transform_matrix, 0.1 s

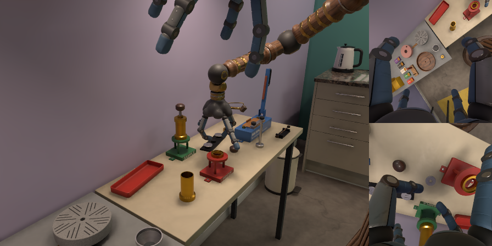R 594 -120 112, -1 0 -100, 57 82 -1, 52, tips 0 -36 167, 146 0 158, 0 35 165, -147 0 157. L 397 472 586, 43 -4 -90, -7 -100 1, 195, tips 0 110 179, 110 0 179, 0 -110 179, -110 0 179. Base. Camera 169 958 627, 44 -82 -36, -88 -47 -1
right matrix: -0.822 0.570 -0.005 0.594 0.570 0.822 -0.004 -0.120 0.002 -0.007 -1.000 0.112; gripper: 0.052; thumb: 0.000 -0.036 0.167; index: 0.146 0.000 0.158; middle: 0.000 0.035 0.165; ring: -0.147 0.000 0.157
left matrix: 0.899 -0.074 0.432 0.397 -0.061 -0.997 -0.043 0.472 0.434 0.012 -0.901 0.586; gripper: 0.195; thumb: 0.000 0.110 0.179; index: 0.110 0.000 0.179; middle: 0.000 -0.110 0.179; ring: -0.110 0.000 0.179
base: 0.000 0.000 0.000

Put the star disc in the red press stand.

right matrix: -0.888 0.460 0.002 0.595 0.460 0.888 0.002 -0.121 0.000 0.003 -1.000 0.070; gripper: 0.053; thumb: 0.000 -0.037 0.167; index: 0.145 0.000 0.158; middle: 0.000 0.036 0.165; ring: -0.146 0.000 0.158
left matrix: 0.899 -0.074 0.433 0.397 -0.061 -0.997 -0.043 0.472 0.435 0.012 -0.901 0.586
